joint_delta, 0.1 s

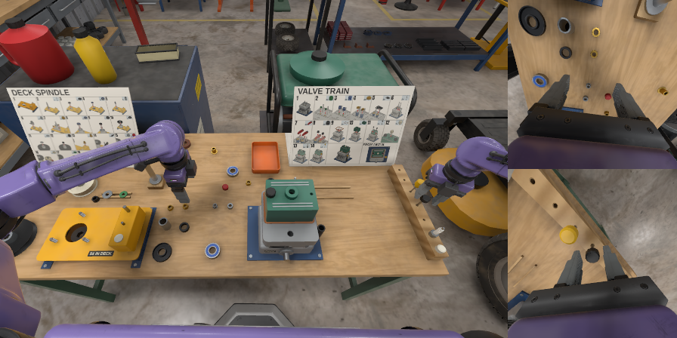R joints 118 70 32 78 -53 -72 -132, 482 -543 94, 0 0 -100, -48 -88 0, 40. L joints 79 53 90 105 -68 -100 -5, 487 212 131, 0 0 -100, 100 2 0, 80. Torso joints 808. Base. Camera 124 1 715, 60 1 -80, 1 -100 0

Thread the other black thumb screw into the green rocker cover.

R499499500499501500500460 B500500500
